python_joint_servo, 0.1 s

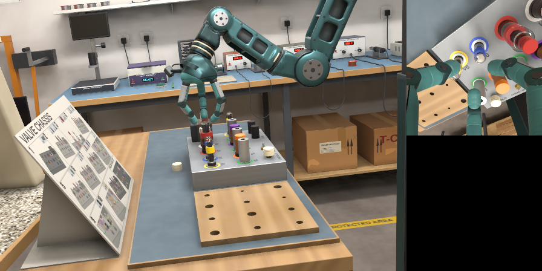R joints 2 18 111 18 -94 158, 505 17 180, -1 0 -100, -90 -44 1, 40, tips 0 -29 152, 24 14 152, -24 14 152. Torso joints 791. Base. Camera 550 1198 452, -3 -96 -26, -99 6 -10
arm.servo_j([0.038, 0.317, 1.942, 0.309, -1.633, 2.763])
arm.gripper.move(0.040)
arm.move_thumb(0.000, -0.029, 0.152)
arm.move_index(0.024, 0.014, 0.152)
arm.move_middle(-0.024, 0.014, 0.152)
torso.move(0.791)
base.move(0.000, 0.000, 0.000)

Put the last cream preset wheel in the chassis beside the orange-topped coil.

arm.servo_j([0.087, 0.412, 1.780, 0.277, -1.544, 2.783])
